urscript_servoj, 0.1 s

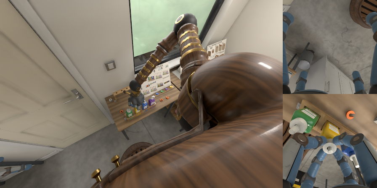R joints 45 101 -137 130 65 -47 -163, 452 -240 965, -1 0 -100, -29 -96 0, 27, tips 0 -24 179, 23 0 179, 0 23 179, -24 0 178. L joints -74 -66 102 137 81 -115 117, 366 515 1194, 0 0 -100, 0 -100 0, 195, tips 0 110 179, 110 0 179, 0 -110 179, -110 0 179. Torso joints 505. Base. Head -35 55. Camera 94 -40 1738, 47 -33 -82, -57 -82 0
servoj([0.7819, 1.7694, -2.3954, 2.2730, 1.1334, -0.8221, -2.8402]) # right
rq_move(220) # right
set_thumb([0.000, -0.024, 0.179]) # right
set_index([0.023, 0.000, 0.179]) # right
set_middle([0.000, 0.023, 0.179]) # right
set_ring([-0.024, 0.000, 0.178]) # right
servoj([-1.2975, -1.1498, 1.7767, 2.3923, 1.4142, -2.0090, 2.0402]) # left
rq_move(0) # left
set_thumb([0.000, 0.110, 0.179]) # left
set_index([0.110, 0.000, 0.179]) # left
set_middle([0.000, -0.110, 0.179]) # left
set_ring([-0.110, 0.000, 0.179]) # left
set_torso([0.505])
set_base([0.000, 0.000, 0.0000])
set_head([-0.6074, 0.9631])

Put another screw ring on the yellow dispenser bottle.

servoj([0.7793, 1.7517, -2.4057, 2.2614, 1.1135, -0.8232, -2.8318]) # right
rq_move(239) # right
set_thumb([0.000, -0.015, 0.175]) # right
set_index([0.011, -0.001, 0.173]) # right
set_middle([0.001, 0.010, 0.173]) # right
set_ring([-0.014, 0.001, 0.173]) # right
set_base([0.000, 0.000, 0.0005])
